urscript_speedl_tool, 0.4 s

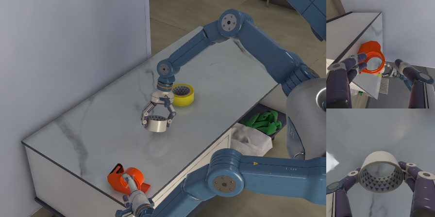R -56 1302 1641, -22 94 -24, -92 -29 -27, 77, tips 0 -48 145, 12 46 147, -12 47 147. L -146 1258 1248, -41 20 89, -8 -98 18, 64, tips 0 41 145, 12 -39 146, -12 -39 146. Camera 1361, -1 60 80, 100 2 0

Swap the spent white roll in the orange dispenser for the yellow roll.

speedl(in_tool([-0.166, -0.086, -0.023, 0.56, -0.63, -0.17]), a=5) # right
rq_move(129) # right
set_thumb([0.000, 0.000, 0.000]) # right
set_index([0.000, 0.000, 0.000]) # right
set_middle([0.000, 0.000, 0.000]) # right
speedl(in_tool([0.000, 0.000, 0.000, 0.00, 0.00, 0.00]), a=5) # left
rq_move(126) # left
set_thumb([0.000, 0.000, 0.000]) # left
set_index([0.000, 0.000, 0.000]) # left
set_middle([0.000, 0.000, 0.000]) # left
